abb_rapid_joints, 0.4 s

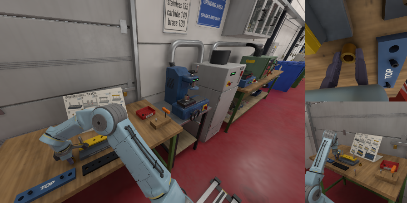R joints -15 43 30 85 -42 69 -58, 544 318 28, 0 0 -100, -100 1 0, 27. Torso joints 450. Base. Camera 16 134 585, 73 -49 -48, -56 -83 0
MoveAbsJ [-15.3,42.7,29.9,84.5,-42.4,69.0,-57.8], vmax, fine, tool0;
g_MoveTo 26.9;
Set_torso [450.2];
Set_base [0.0,0.0,0.0];

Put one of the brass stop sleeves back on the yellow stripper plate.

MoveAbsJ [-14.7,38.5,30.5,79.6,-42.6,79.1,-64.6], vmax, fine, tool0;
g_MoveTo 0.0;
